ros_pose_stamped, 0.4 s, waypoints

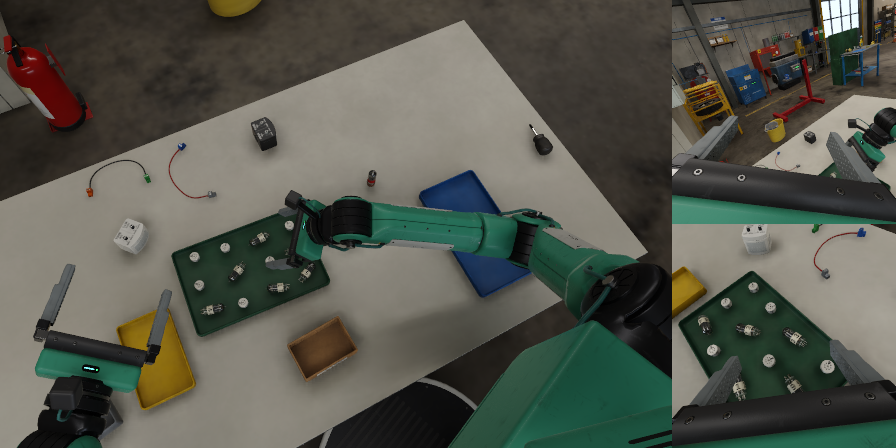R 601 -121 84, 58 37 -72, 53 -85 0, 110. L 592 149 428, 57 -82 -7, -76 -49 -43, 110. Camera 276 107 1067, 24 -31 -92, -74 -67 3
right_pose: {position: {x: 0.6011, y: -0.1213, z: 0.0841}, orientation: {x: -0.892, y: -0.257, z: -0.357, w: 0.104}}
right_gripper: {position: 0.1100}
left_pose: {position: {x: 0.5916, y: 0.1488, z: 0.4276}, orientation: {x: 0.558, y: -0.474, z: 0.659, w: 0.174}}
left_gripper: {position: 0.1100}

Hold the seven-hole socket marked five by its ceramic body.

right_pose: {position: {x: 0.6113, y: -0.1092, z: 0.0870}, orientation: {x: -0.892, y: -0.257, z: -0.357, w: 0.103}}
right_gripper: {position: 0.0940}
left_pose: {position: {x: 0.5867, y: 0.1397, z: 0.4148}, orientation: {x: 0.584, y: -0.496, z: 0.617, w: 0.180}}
left_gripper: {position: 0.1010}
